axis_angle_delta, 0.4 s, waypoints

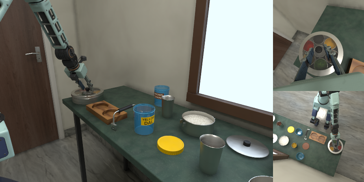R 536 329 83, 51 35 -79, 57 -82 0, 45. Camera 76 -593 375, 66 69 -31, 72 -69 0

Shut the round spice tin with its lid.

position: -1.1 -0.8 4.2; rotation: -0.68 0.71 0.19 0.2; gripper: 9.0
